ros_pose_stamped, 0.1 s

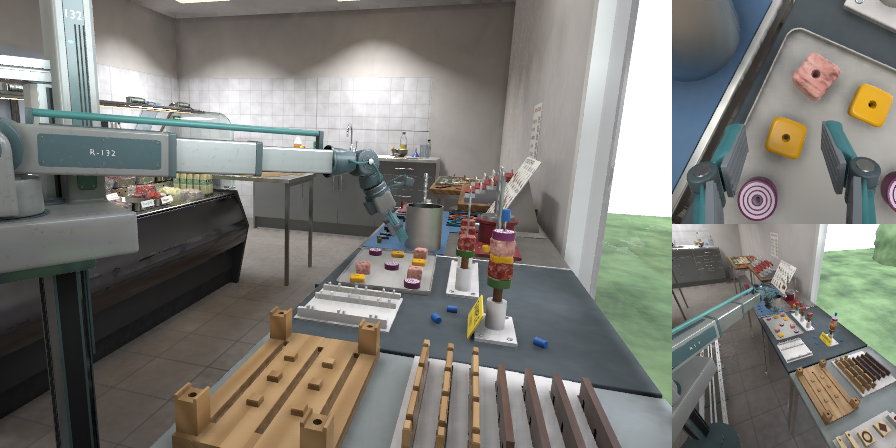R 329 866 890, 26 43 -87, 86 -52 0, 55. Base. Camera 1110 -117 1167, -71 67 -20, 68 73 3
pose: {position: {x: 0.3289, y: 0.8661, z: 0.8896}, orientation: {x: -0.841, y: -0.475, z: -0.226, w: 0.127}}
gripper: {position: 0.0548}
base: {forward: 0.0000, left: 0.0000, turn_left: 0.000}

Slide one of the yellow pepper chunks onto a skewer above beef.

pose: {position: {x: 0.3289, y: 0.8661, z: 0.8876}, orientation: {x: -0.857, y: -0.446, z: -0.230, w: 0.119}}
gripper: {position: 0.0438}
